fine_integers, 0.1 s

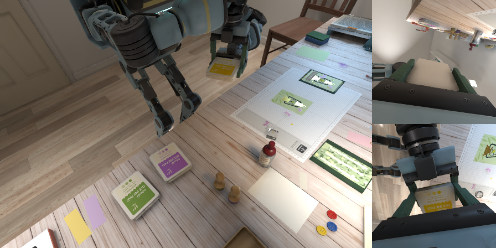R 465 15 913, 1 -2 -100, 91 42 0, 93. L 480 -19 885, 42 -91 0, 91 42 1, 94. Camera 868 -485 1285, -55 39 -74, 65 75 -9
46505,1462,91313,16844,26332,-227,9344,48029,-1879,88533,8925,13802,-8824,9370

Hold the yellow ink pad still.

46610,1460,91613,16841,26581,23,8200,47922,-1912,88558,8927,13797,-8830,8200
